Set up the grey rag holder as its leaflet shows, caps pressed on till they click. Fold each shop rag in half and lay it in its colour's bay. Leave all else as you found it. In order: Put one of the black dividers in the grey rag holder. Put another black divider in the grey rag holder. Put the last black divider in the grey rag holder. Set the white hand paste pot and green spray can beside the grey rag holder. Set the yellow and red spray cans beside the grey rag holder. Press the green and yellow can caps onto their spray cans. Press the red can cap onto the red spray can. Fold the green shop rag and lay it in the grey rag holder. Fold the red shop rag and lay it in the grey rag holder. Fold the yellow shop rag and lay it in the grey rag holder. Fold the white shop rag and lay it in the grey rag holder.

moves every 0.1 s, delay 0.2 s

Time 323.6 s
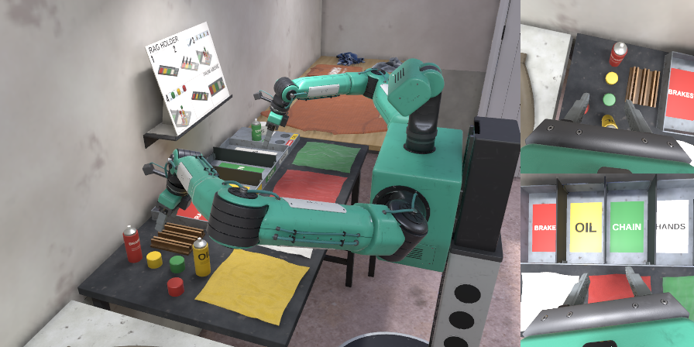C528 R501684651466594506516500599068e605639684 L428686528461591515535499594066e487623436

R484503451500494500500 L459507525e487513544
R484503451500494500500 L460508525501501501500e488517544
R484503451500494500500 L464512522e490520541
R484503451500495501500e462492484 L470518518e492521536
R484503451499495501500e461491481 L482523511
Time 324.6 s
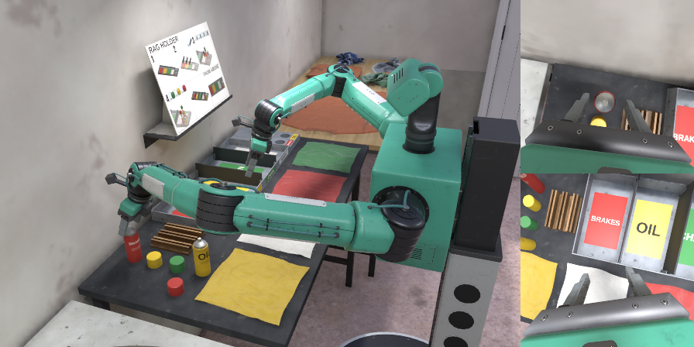C528 R485688601466594499496500600068e568630668 L396704546461591516536499593066e477638466

R499499492 L501507500
hold
R501499500499500500500
hold
hold
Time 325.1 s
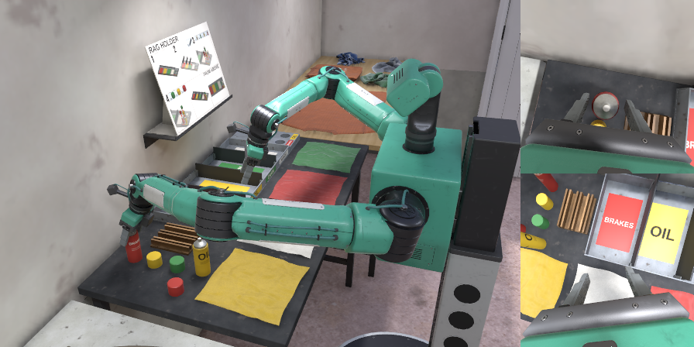C528 R482688592465594498492499600068e562630664 L395711546461591516536499593066e476642467

L501498499500500500496
hold
L501499500500500500496
L501499500
L501499500500500500496
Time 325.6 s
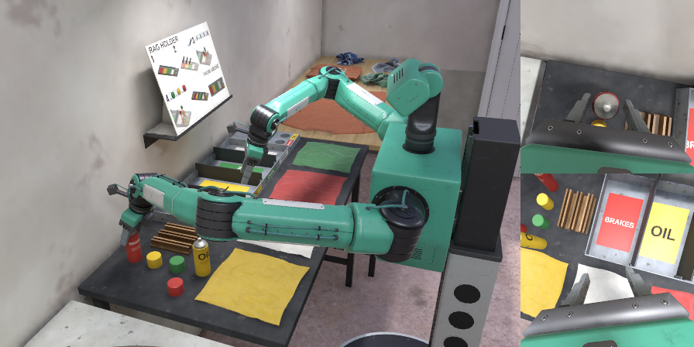C528 R482688592466594497492500600068e562630664 L395711546461591516536499593062e476642467

hold
L501499499500500501496
hold
L501499500500500500496
hold
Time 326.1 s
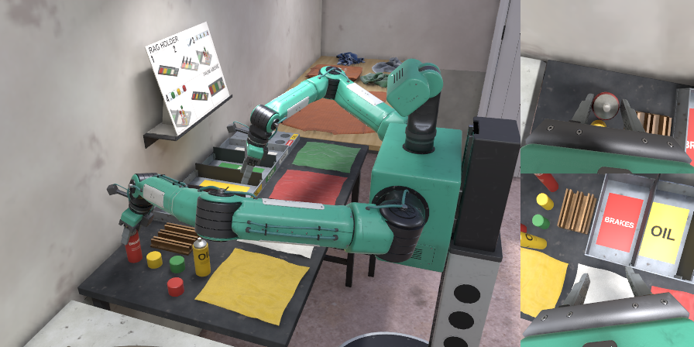C528 R482688592466594497492500600068e562630664 L395711546461590516536499593050e476642467

L502499500500500500496
hold
L501498500500500500496
hold
hold
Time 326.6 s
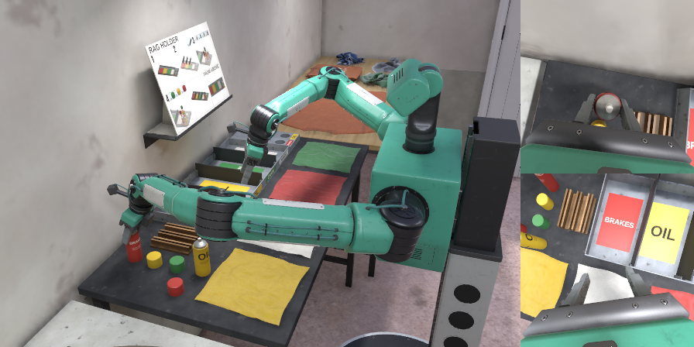C528 R482688592466594497492500600068e562630664 L395711546460590516536499593044e476642467

hold
hold
hold
L502498498
hold
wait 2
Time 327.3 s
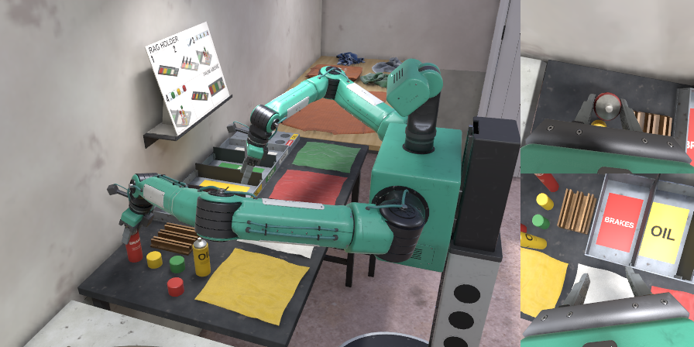C528 R482688592466594497492500600068e562630664 L395711546461591516536499593044e476642467

L501493500
L501486500e501495504
L502475500e502489503
L502467500e503487502
L502463499e503485503
L502463497
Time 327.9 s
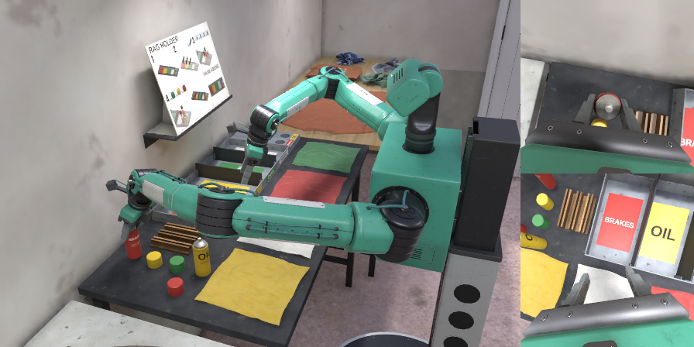C528 R482688592466594497492500600068e562630664 L395706546461591516536499593044e477639466

L503463490
L505465481
L508473468
L510480457e506490462
L510484452e509492457
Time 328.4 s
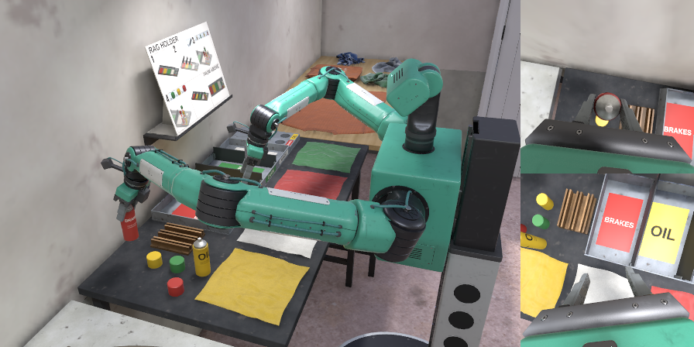C528 R482688593466594497492500600068e562630664 L396687542460590516536499593044e479630462

L511486452e510495458
L512487452500500499500e511498459
L513487452e513499459
L515488453500501499500e515502459
R501499499 L519489454500502500500e517503459
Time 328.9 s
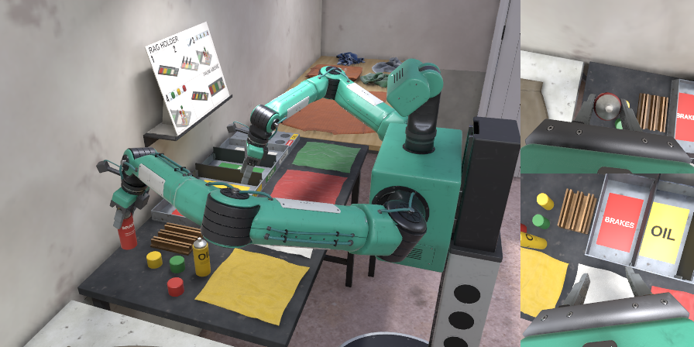C528 R482688592466594497492500600068e562630664 L402679517460590516536499593044e486626438

R498499495 L523490455500503500500e520505458
R495499488 L526492457500504500500e522506459
R490500477 L527494458500505499500
R485501467 L529494458500505499500
R481501460e466497469 L529494459500505499500
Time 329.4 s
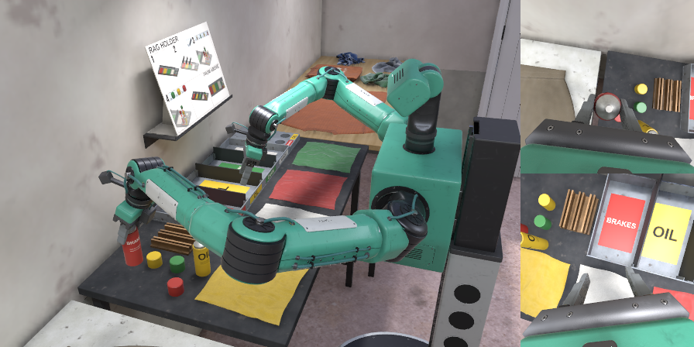C528 R481688590466594497492500600068e560630662 L413673493461590518540499592044e498628414

R479501457e465496464 L529494459500505500500
R479501456 L527494463499505500500
R479501456 L523494468499504499500
R479501456 L516495478500503499500
R478501456500500500500 L511497487500502500500
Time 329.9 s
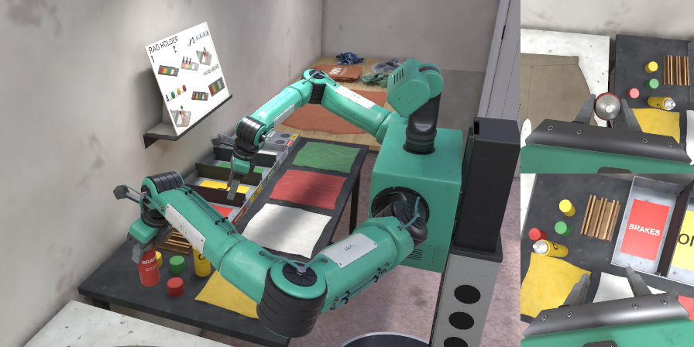C528 R471689568466594498493500600068e544628645 L429671471463590521548499588044e513637394

R478501456 L506498495
R479501456
R480502457
R481504459
R484512467500499501500
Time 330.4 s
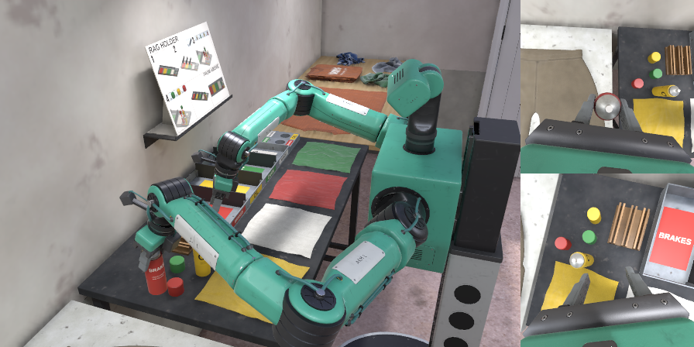C528 R459690543466594498493500600068e530630622 L434670464464591522551499586044e519641389

R488521477
R493526488
R497527495
R498526498
R499525498
